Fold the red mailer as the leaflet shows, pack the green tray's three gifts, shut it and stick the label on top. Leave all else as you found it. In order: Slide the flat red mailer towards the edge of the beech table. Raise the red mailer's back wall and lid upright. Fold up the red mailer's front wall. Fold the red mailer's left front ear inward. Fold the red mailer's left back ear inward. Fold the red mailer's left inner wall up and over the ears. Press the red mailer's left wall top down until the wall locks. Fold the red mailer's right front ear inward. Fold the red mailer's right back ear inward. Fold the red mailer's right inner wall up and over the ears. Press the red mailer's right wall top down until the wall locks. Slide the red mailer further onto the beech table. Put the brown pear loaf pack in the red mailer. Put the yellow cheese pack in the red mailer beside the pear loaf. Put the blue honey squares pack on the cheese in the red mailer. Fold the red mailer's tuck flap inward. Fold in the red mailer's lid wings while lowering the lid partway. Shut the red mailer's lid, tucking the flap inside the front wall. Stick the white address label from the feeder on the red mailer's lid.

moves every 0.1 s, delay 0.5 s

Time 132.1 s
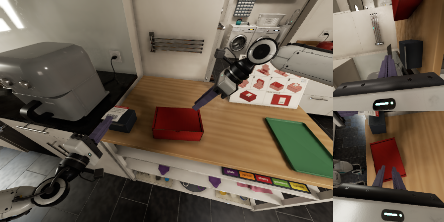C545 R532580337453588509533508594026e616526277 L447587327519500598499600500000e370559236 E500545

R495501506507472494500e477496514 L563495503497496500500
R495500507507472494500e476495513 L563494504495496500500
R495500507508471493500e476496512 L563496506493497499500
R494501508508471493500e475494511 L563499508491498499500
R494501508507472493500 L559501508490499500500
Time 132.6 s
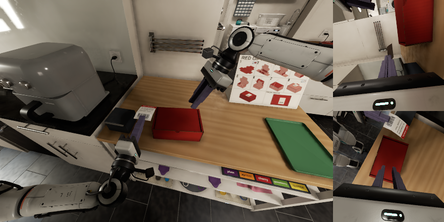C545 R529580340463593495477496597026e603525287 L482586328513498599498600502000e399589254 E500545

R495501509507472493500 L536500505493500500500
R494501510507472493500 L512500501
R492501511507472493500
R492501512507471493500
R493501514507471492500
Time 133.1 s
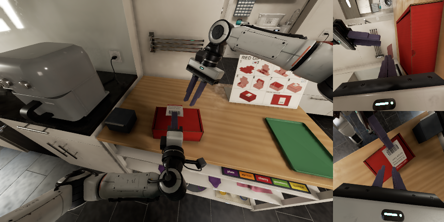C545 R526580344478597492429490570026e589522293 L516585332506512599499599488000e440598264 E500545

R492501514506474492500e474494503
R494500508503484495500
hold
hold
hold
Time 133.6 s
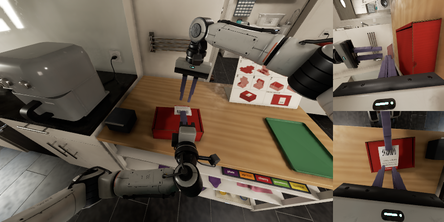C545 R522580350496600497402496521026e575521297 L519585332506514599499599486000e443597265 E500545

hold
hold
L500500501
L499500501
hold
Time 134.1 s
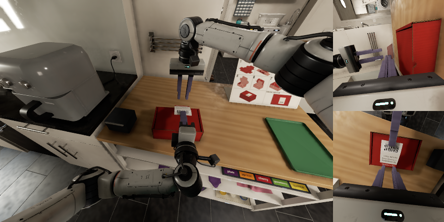C545 R520580352500600500400500507026e570520297 L519585332506514599499599486000e443597265 E500545

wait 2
R500512499 L500512499
R500523498 L500524497
R500526498 L499525496
R499523498 L500520495
R499522498 L500517496e497502497
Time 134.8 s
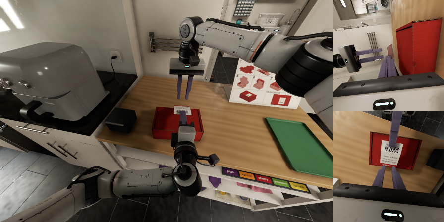C545 R520580352500600500400500507026e570520297 L519585332506514599499599486000e443597265 E500545

R500523498 L500514497
R500524499 L500508499
R500524499e503508499
R500515499
hold
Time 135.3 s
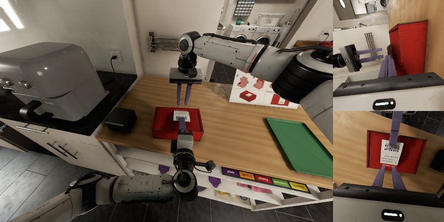C545 R520592351500600500400500507026e572526298 L519596330506514599499599486000e441600261 E500545

R500496500
R500491498
R499492487
R498499476
R499506482
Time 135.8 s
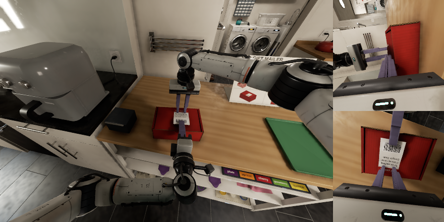C545 R520602351500600500400500507026e573530298 L519599330506514599499599486000e440600261 E500545

R499510494
R499508500
L499498501500500500512
L500496501
L499494498
